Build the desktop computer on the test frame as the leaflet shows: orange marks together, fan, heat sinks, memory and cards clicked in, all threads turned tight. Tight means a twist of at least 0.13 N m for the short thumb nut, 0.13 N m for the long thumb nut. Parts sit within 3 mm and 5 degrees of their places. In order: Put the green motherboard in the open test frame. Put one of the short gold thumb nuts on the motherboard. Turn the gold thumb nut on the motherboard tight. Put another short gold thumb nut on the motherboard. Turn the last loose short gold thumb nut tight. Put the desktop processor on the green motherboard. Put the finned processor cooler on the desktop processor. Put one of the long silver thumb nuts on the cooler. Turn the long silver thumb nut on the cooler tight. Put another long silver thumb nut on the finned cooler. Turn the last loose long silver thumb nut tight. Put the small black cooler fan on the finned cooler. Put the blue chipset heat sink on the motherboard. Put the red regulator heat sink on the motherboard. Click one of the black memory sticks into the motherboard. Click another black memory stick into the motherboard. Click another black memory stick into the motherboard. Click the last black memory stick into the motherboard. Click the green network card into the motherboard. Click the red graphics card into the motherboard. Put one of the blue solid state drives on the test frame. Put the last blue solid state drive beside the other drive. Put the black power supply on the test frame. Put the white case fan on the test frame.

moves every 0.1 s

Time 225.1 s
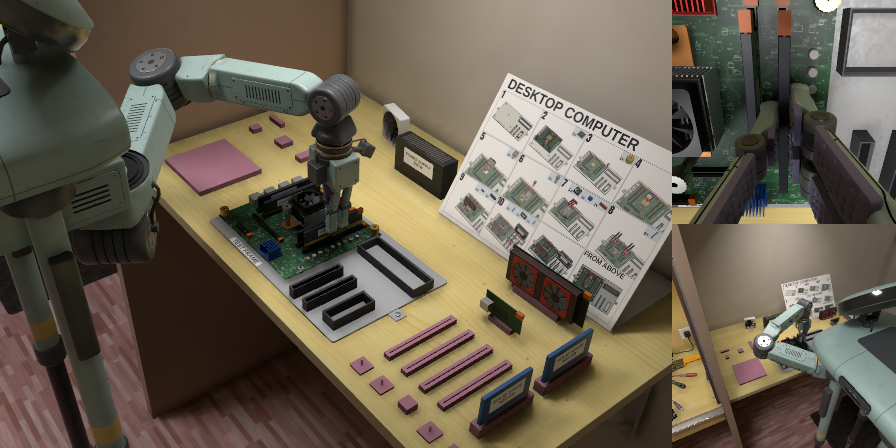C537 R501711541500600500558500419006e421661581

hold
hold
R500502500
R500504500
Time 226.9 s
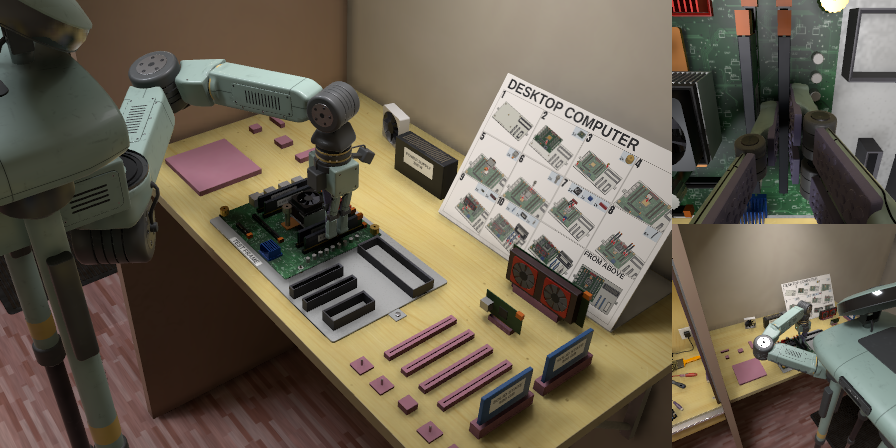C537 R501714541500600500558500419006e421662581

R500505500
R500502500500500500510
R500502500500500500505
hold
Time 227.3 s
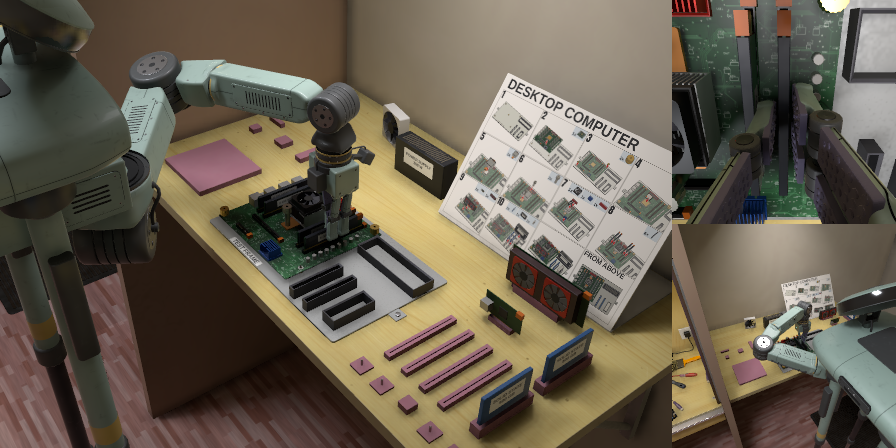C537 R501714541500600500558500419011e421662581

R500499500
R500498500
R500490500
R502481498500502500507
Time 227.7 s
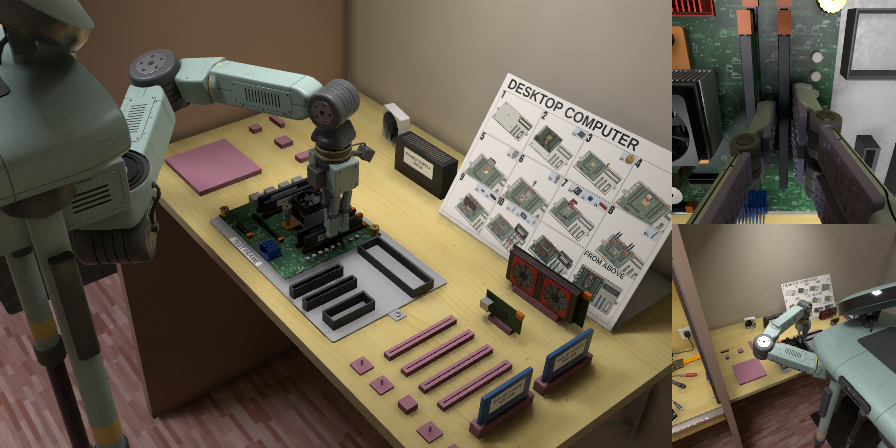C537 R501711541500600500558500419011e421661581

R513477490500509500500
R526479480500517501500
R538483471500524500500
R544490465500528500500
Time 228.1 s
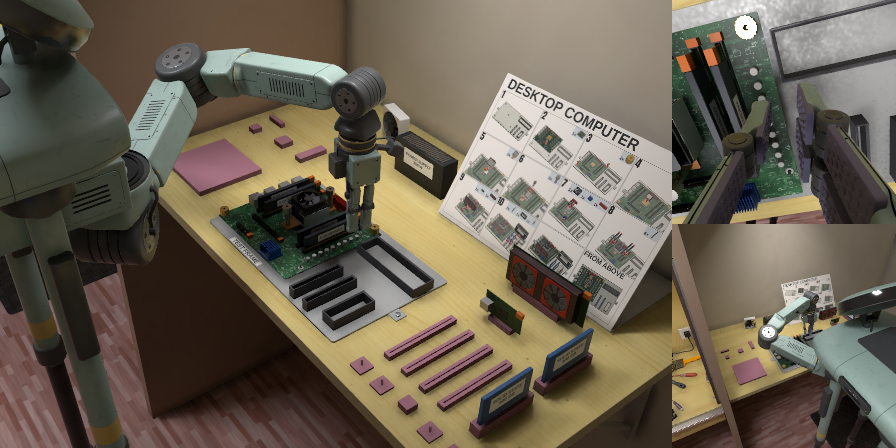C537 R513703531500600500533500406018e434657578

R548494462500531500500
R548495463500531500500e558503479
R547495464500530499500e555504475
R548496463500531499500e552502471
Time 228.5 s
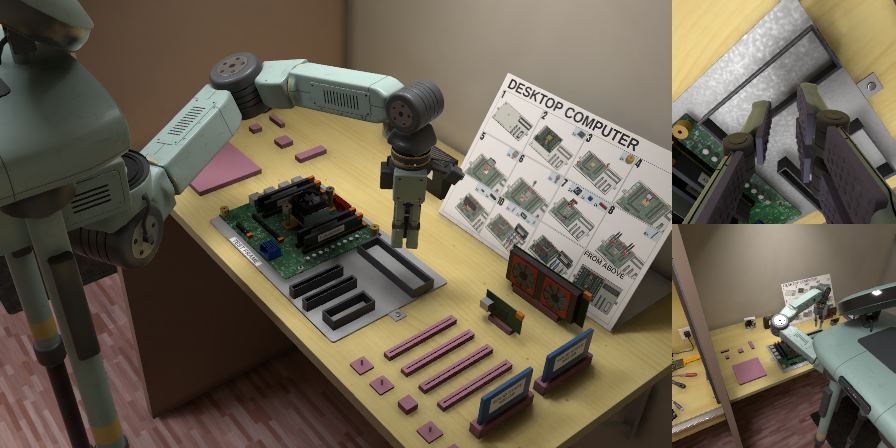C537 R534701515499600500488500401018e460657568

R547496463500531499500e549501467
R547495464500531499500e547502463
R548495463500531499500
R549496463500531499500
